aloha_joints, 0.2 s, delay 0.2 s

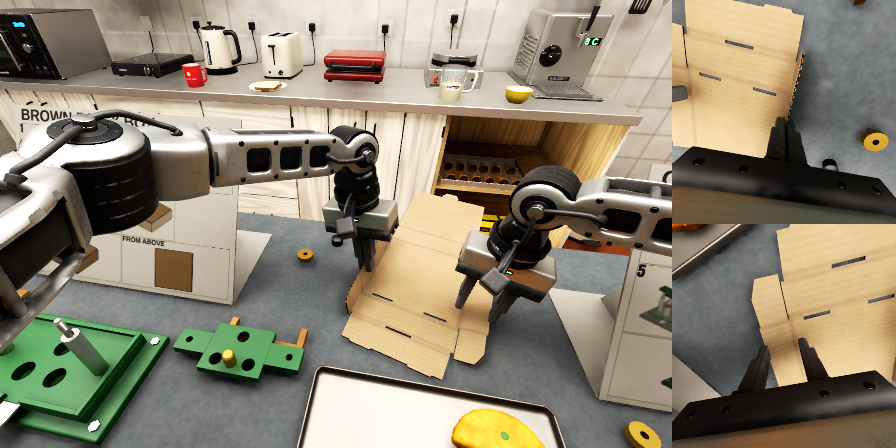R joints 89 46 -99 101 -91 75 -104, 455 -182 28, 3 8 -100, 36 93 9, 40. L joints 91 7 -103 61 -74 74 -151, 522 -6 40, -6 -16 -98, 35 92 -18, 2. Torso joints 402. Base. Camera 126 9 428, 79 8 -61, 10 -99 0
[1.589, 0.130, -1.797, 1.062, -1.286, 1.296, -2.627, 0.02, 1.547, 0.798, -1.733, 1.760, -1.596, 1.314, -1.809, 0.36, 0.402, 0.000, 0.000, 0.000]

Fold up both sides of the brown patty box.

[1.587, 0.127, -1.802, 1.058, -1.289, 1.297, -2.627, 0.00, 1.519, 0.737, -1.738, 1.716, -1.619, 1.292, -1.788, 0.50, 0.401, 0.000, 0.000, 0.000]
